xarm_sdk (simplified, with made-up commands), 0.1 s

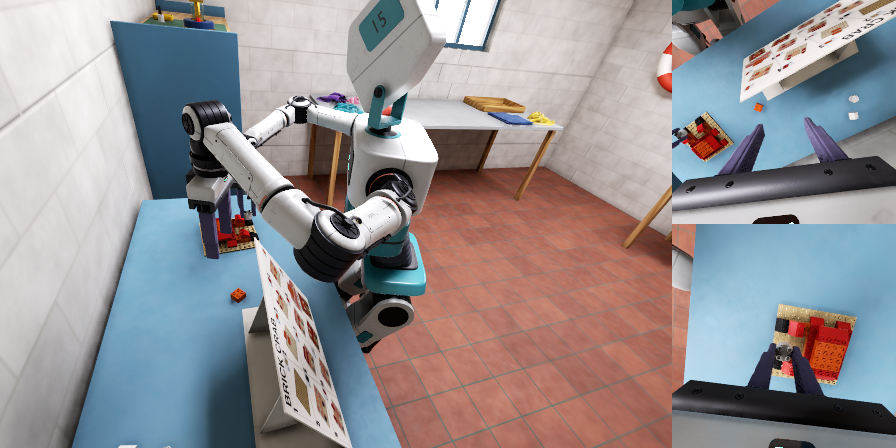R 476 -79 859, -1 0 -100, 89 46 -1, 30. L 418 339 1075, 0 0 -100, 0 100 0, 74. Base. Camera 201 873 1533, -4 -81 -58, -99 -4 12
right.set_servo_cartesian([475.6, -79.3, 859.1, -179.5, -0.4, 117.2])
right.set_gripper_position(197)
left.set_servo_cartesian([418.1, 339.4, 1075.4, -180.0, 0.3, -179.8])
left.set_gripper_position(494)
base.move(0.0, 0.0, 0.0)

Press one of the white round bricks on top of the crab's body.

right.set_servo_cartesian([529.2, -80.6, 857.1, -180.2, -0.1, 116.2])
right.set_gripper_position(0)
left.set_servo_cartesian([418.3, 339.5, 1075.2, -179.9, 0.2, -179.8])
base.move(-0.1, 0.0, 0.0)
